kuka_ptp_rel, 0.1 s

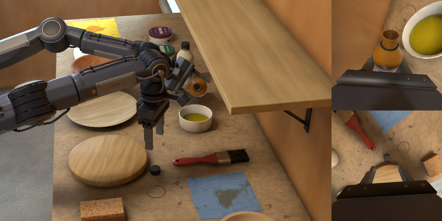R joints 6 59 41 40 -53 95 -132, 649 -196 121, 0 0 -100, -50 -86 0, 66. L joints 1 74 34 37 -85 38 -33, 848 121 78, 79 1 -62, -59 -29 -76, 61. Torso joints 500. Camera 491 -1422 975, 13 84 -53, 99 -16 -1

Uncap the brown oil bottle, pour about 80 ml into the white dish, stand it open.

L: PTP_REL {A1 0.41, A2 -0.49, A3 -0.21, A4 0.79, A5 0.16, A6 -0.77, A7 4.13}
L: GRIP(50.9)
